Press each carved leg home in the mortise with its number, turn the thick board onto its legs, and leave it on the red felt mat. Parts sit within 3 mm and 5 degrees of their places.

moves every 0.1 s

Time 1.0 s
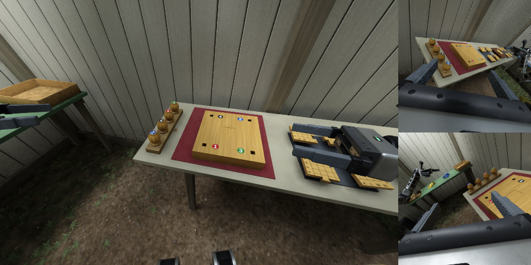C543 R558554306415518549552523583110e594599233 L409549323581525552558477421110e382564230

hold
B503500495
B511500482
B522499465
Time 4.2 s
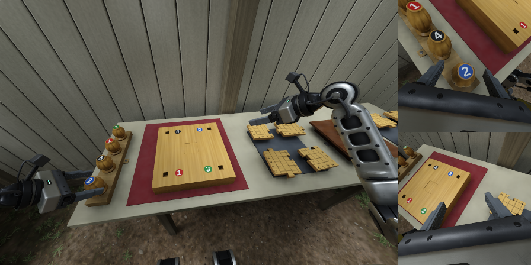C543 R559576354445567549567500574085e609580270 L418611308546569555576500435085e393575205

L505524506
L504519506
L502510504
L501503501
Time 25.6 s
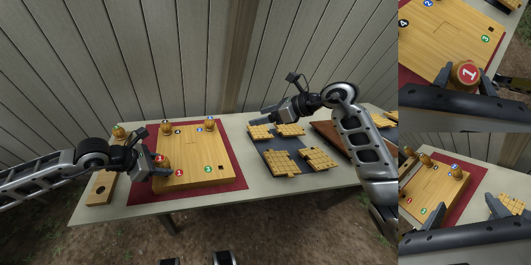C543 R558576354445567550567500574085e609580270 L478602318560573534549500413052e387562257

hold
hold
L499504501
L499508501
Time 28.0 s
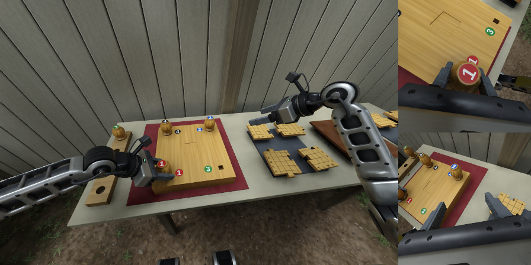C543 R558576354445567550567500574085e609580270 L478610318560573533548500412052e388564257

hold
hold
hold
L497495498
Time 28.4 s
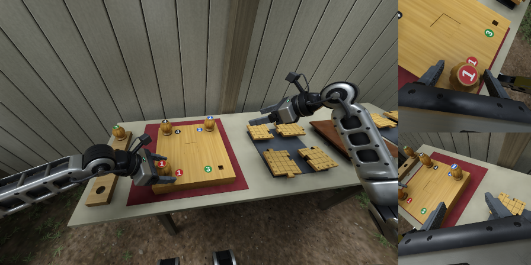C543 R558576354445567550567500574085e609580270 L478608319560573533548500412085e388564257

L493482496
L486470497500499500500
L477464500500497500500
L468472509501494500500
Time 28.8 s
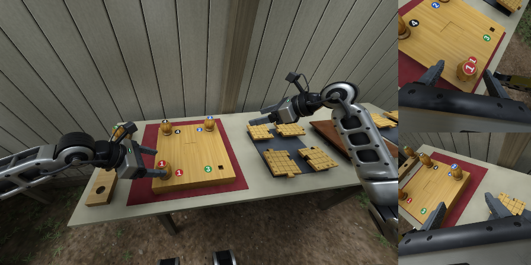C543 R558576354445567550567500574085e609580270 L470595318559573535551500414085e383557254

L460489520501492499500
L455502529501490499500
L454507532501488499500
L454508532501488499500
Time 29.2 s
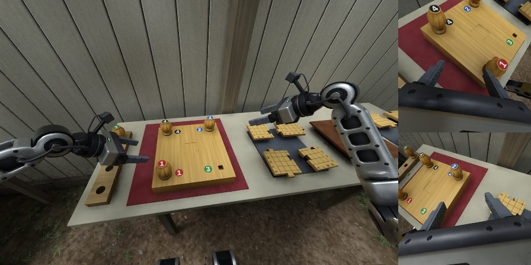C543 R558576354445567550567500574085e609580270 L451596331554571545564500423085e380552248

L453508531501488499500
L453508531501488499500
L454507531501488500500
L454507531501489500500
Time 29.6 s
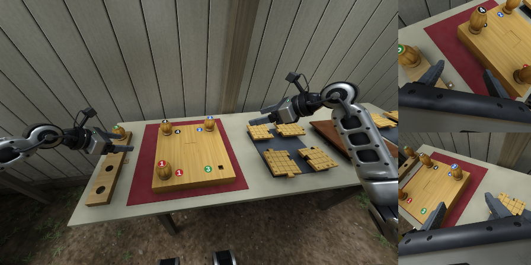C543 R558576354445567550567500574085e609580270 L431599344546570555577500436085e380552247

L454507531501489500500e503502508
L453507531501488499500e504503511
L454507531502488499500e505505512
L460511532501489500500
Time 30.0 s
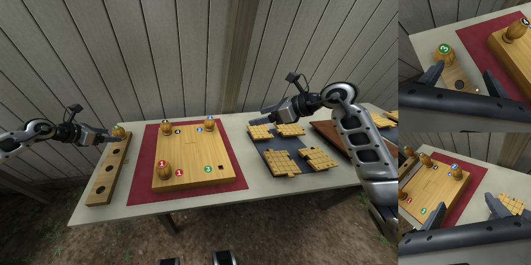C543 R558576354445567550567500574085e609580270 L411602358537568563586500450085e381554251

L471517534501491500500
L486524534501494500500
L502528532
L511526528
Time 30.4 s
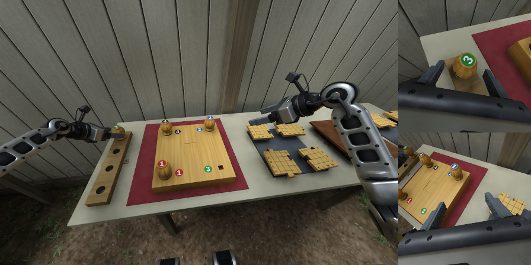C543 R558576354445567550567500574085e609580270 L407613372533568566590500456085e389561263

L512522522
L508515514
hold
hold
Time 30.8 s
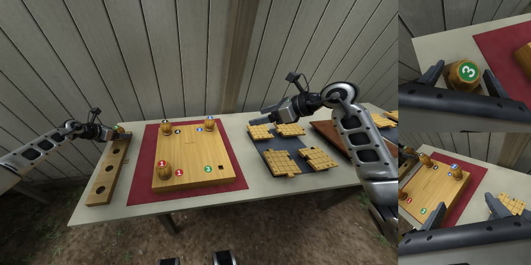C543 R558576354445567550567500574085e609580270 L409618377532568566590500456085e396564271

hold
hold
L500500500500500500460
L500500500500500500460
L500500500500500500460
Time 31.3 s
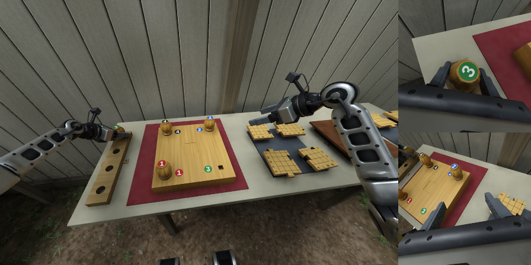C543 R558576354445567550567500574085e609580270 L409618377532568566590500456052e396564270

L500500500500500500490
L500494500500500500490
L500482500500500500490
L500468500
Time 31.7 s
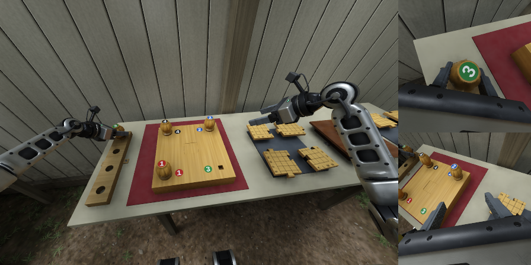C543 R558576354445567550567500574085e609580270 L409614377532568566590500456052e395563270

L502457500
L512458496500501500500
L529470488500504500500
L542484482500506500500
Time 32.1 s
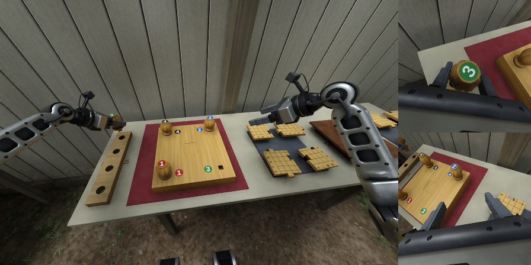C543 R558576354445567550567500574085e609580270 L415598375533568565589501454052e390556267

L548494480500507500500
L550499480499508499500
L550500479499508499500
L550500479500508500500
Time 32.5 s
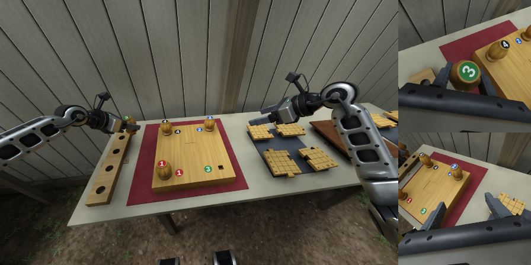C543 R558576354445567550567500574085e609580270 L436596366541568561583500444052e388556265

L550500479500507500500
L551500479500507500500
L551500479500508500500
L550500479500508499500
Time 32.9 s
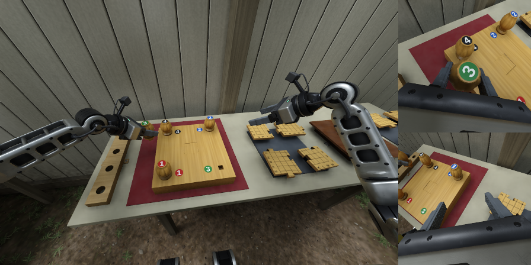C543 R558576354445567550567500574085e609580270 L458596356547568556576501436052e391558267

L550500479500507499500
L550500479500507500500
L550500479500508500500e516506516
L549499479500508500500
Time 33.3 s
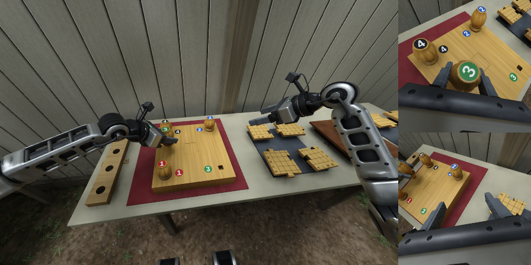C543 R558576354445567550567500574085e609580270 L480597347553568551569500427052e396562272

L549499479500507500500
L550500479500507500500
L550500479500507500500
L549499479500507500500
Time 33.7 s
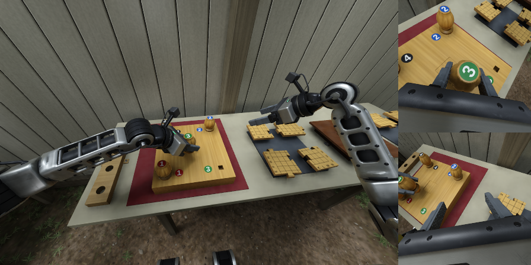C543 R558576354445567550567500574085e609580270 L502596338558568545561501420052e407567280

L549500478500507500500
L550500478500508499500e532507516
L549501479500508499500e534505516
L539506483500506500500
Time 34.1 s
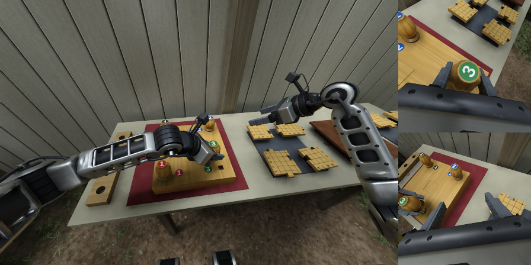C543 R558576354445567550567500574085e609580270 L524597329563568538551500414052e421570287

L523515490
L510516496500501500500
L503509498
hold
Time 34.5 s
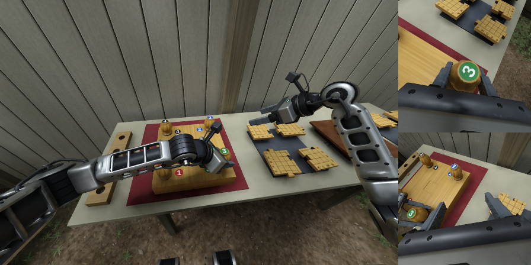C543 R558576354445567550567500574085e609580270 L531602326564568536549500413052e426574287

hold
hold
L500503500
L500507501
L500510500
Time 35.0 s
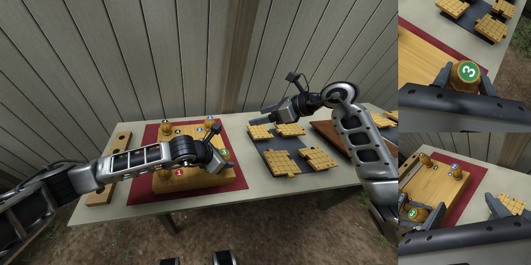C543 R558576354445567550567500574085e609580270 L530603326564568536549501413052e426574287

L500511500
L500512500
L500514500
L500514500
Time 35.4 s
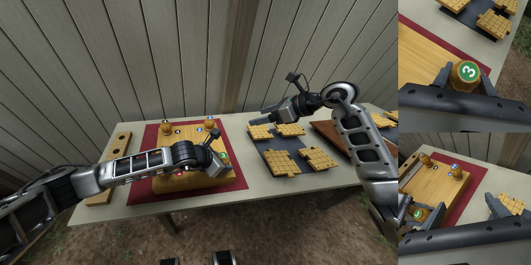C543 R558576354445567550567500574085e609580270 L530609326564568536549501413052e426576285

L500513499
L499512499
hold
hold
L499506499
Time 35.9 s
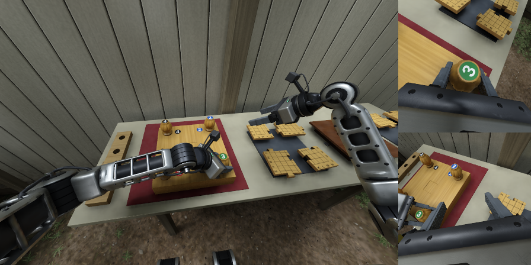C543 R558576354445567550567500574085e609580271 L531609326565566537548501413052e426577284

L499502499
L499499499
L500497499
L500496499
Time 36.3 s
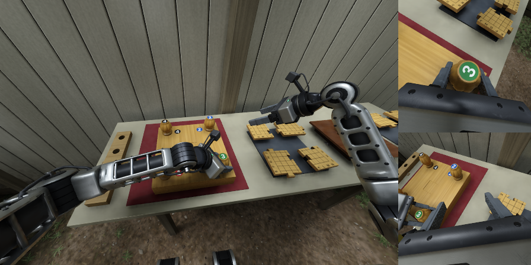C543 R558576354445567549567501574085e609580270 L530609326564568536549501413052e426577284

hold
hold
R500500500500500500515 L500496500499501500540
L500496500499501500540
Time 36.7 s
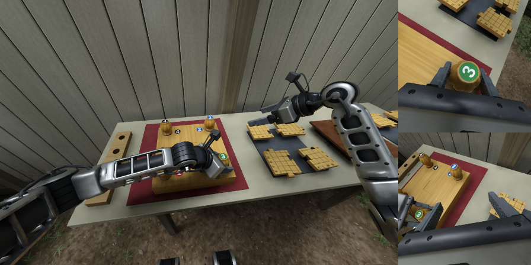C543 R558576354445567549567500574100e609580270 L531608326564568536548500412072e427577285

L500497500500500500540
L499501499500500500512
hold
L500500500
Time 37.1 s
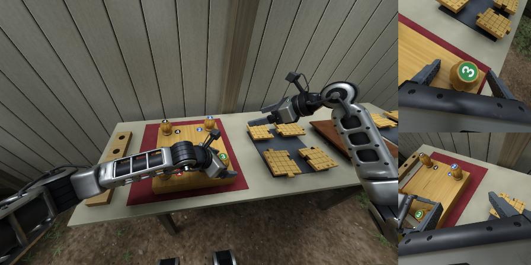C543 R558576354445567549567500574100e609580270 L530608326564568535548500412100e426577285

L498494499
L494482497
L489470495
L486460493e486480507
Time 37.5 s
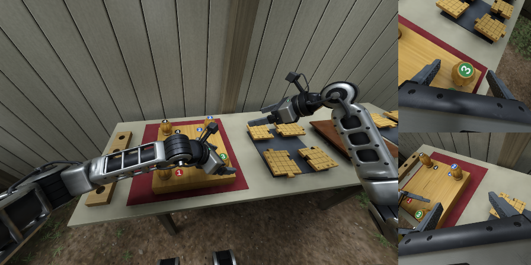C543 R558576354445567549567501574100e609580270 L527599324564568536548500412100e424574286

L480461499500495500500
L471472510500488500500
L465488521499483500500
L463500528499479501500
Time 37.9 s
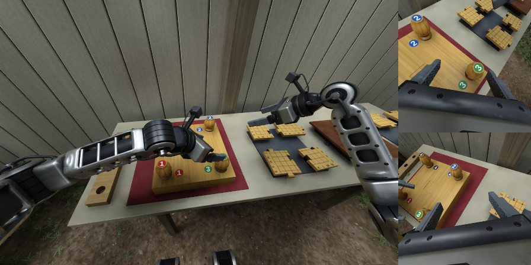C543 R558576354445567549567501574100e609580270 L514589330556568547564500423100e416568286

R495503503500502500500 L463507531499477501500
R485508508500507499500 L463508531499476500500
R474515514499513499500 L462508531499476500500
R466520518499517499500 L462508531500477501500
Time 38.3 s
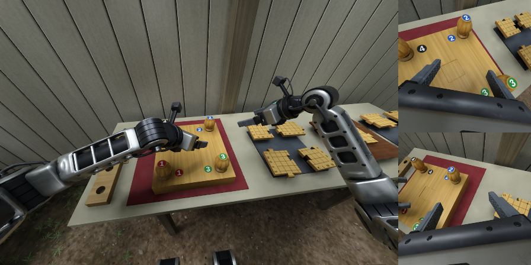C543 R550581358453568556577500564100e605582273 L498592343536569563587499451100e413570282

R463522520499519499500 L462508531500477501500
R461522521499520499500e458518518 L462509530499477501500e500500500
R461523521499521499500e452517517 L462508529499477500500e502499502
R461523521499521499500e453511516 L462508529500477500500
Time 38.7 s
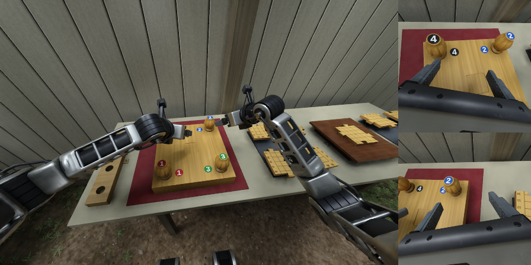C543 R533591367472570566592500538100e588589280 L481596357512570570599499484100e413571282

R463521519499519499500e466500519 L464508527500478501500
R467520518499516500500e489481529 L468508525499480501500
R473521518499514500500e502468535 L472510525499483501500e507495508
R484525523499510499500e499472528 L480518527500489501500e506492509
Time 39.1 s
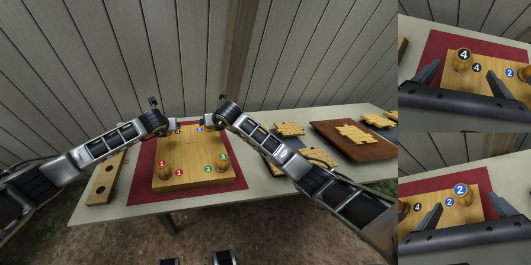C543 R519600376489571570599499516100e580583292 L467601368492571570599500512100e416570284

R492528526499505500500e492484517 L489524528e509496508
R496525524e493490511 L495523524500499500500e511500506
R498519518e496491509 L498517517e508498505
R500510510500500500500e499494505 L499509509e504497503
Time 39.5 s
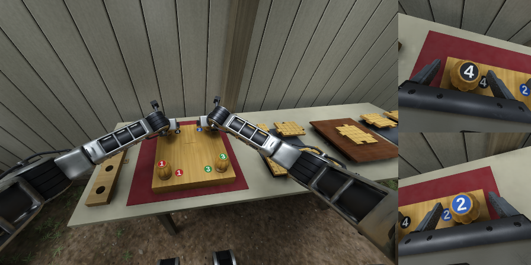C543 R518610385491571570599500514100e576577298 L465609377490571570599501514100e420569287

R501504503
hold
hold
R501500500500500500460 L500500500500500500460
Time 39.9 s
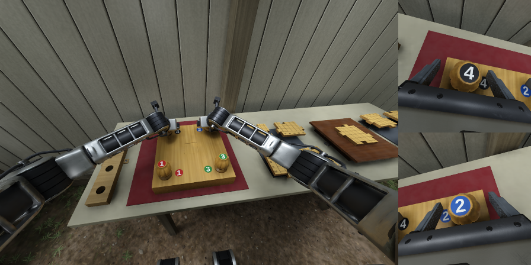C543 R518610385491571570599500514100e576577299 L465610378490571570599501514100e420569287

R501500500500500500460 L500500500500500500460
R500500500500500500460 L500500500500500500460
R500500500500500500460 L501500500500500500460
R501500500500500500490 L500500500500500500490
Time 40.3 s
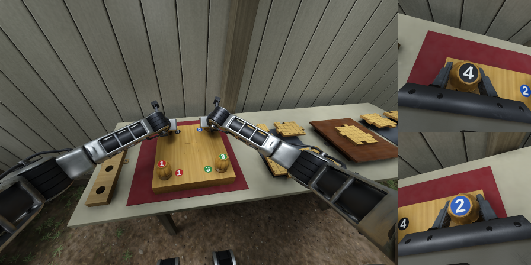C543 R518610385491571570599500514052e576577299 L465610378490571570599500513052e420569287

R501500500500500500490 L499500500500500500490
R500499500500500500490 L499499499500500500490
R500494499e504494504 L499494498
R500487498e507488507 L499488497
R501477498e506487507 L499477497
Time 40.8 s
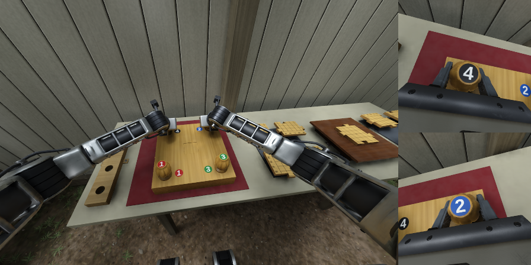C543 R518608384491571570599500514052e578575299 L465607376490571570599500514052e420568287

R500468499e504487507 L499469498
R500463504 L499463503
R499459509 L498460509
R499457514 L498458514
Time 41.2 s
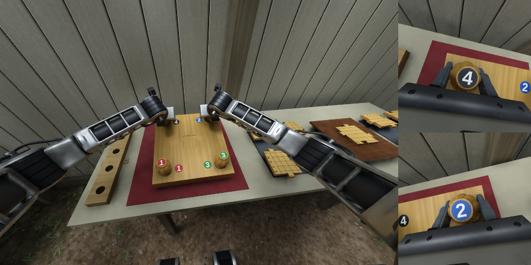C543 R517595386491571570599499514052e578569303 L465594378490571570599500514052e419563289

R498458517 L497459516
R498457519 L497458518
R498458520 L496459519
R498461519 L496462519
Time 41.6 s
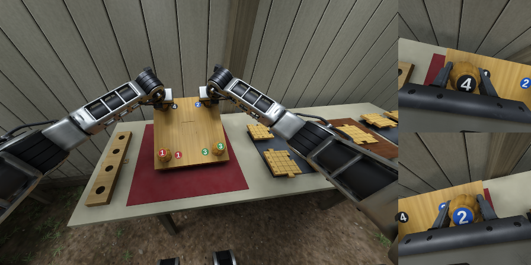C543 R516581394491571569599500514052e574561308 L464580386490571569599501513052e422555294

R498465517 L496466518
R498467514 L497468515
R499468510 L497469511
R500470504 L498471504
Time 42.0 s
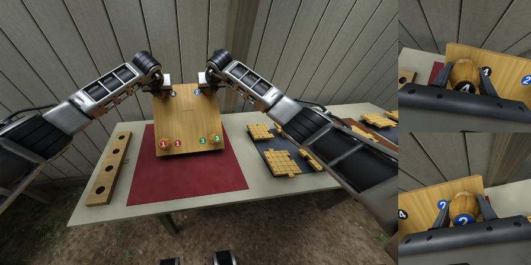C543 R516570399491571569599500513052e569553311 L463570392490571569599501513052e426549297

R501472498 L499473498
R502475488 L500476489
R503477479 L502478480
R505481467 L504482467
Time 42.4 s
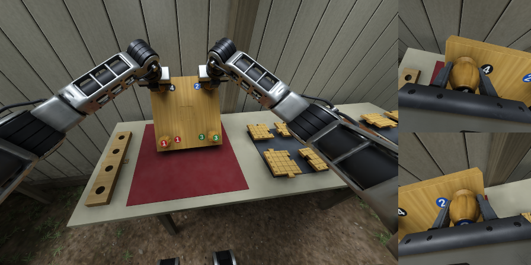C543 R516564394491571570599500513052e571551311 L464563386490571570599501513052e424546297

R507484457 L505485457
R507488452 L506489452
R507493450 L506494450
R507498450 L506498450
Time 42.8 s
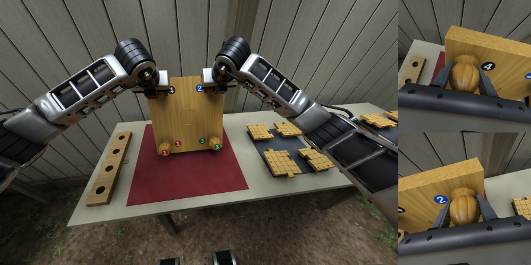C543 R519560374490570571599500513052e581555308 L467560366490570571599501514052e416548294

R507501451e522502492 L506502451e483497491
R506504455e522496493 L505505455e483492492
R505506460e520493494 L504507460e485489493
R504507468e515495495 L503507468e488488495
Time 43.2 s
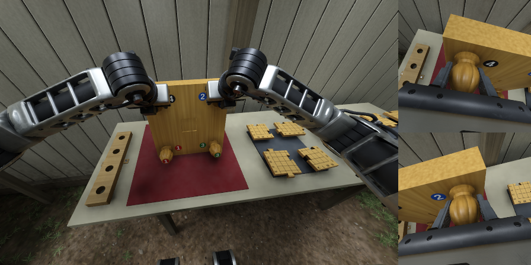C543 R522562356490570571599500514052e590555305 L469562348490570571599501514052e409546291

R503507475e511495496 L502507475e491489497
R502505483e508494498 L501506482e494494497
R501504488e505494499 L500504488e496499498
Re502496500 Le497501499
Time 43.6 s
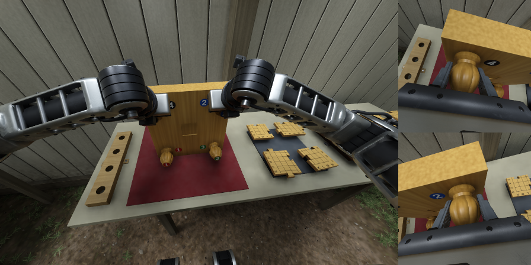C543 R523564349490570571599500514052e594553304 L470564341490570571599501514052e407543290

R499501498 L498501498
hold
hold
R499503500499500499540 L498503500499500499540
R499503500499500499540 L498503500499500499540
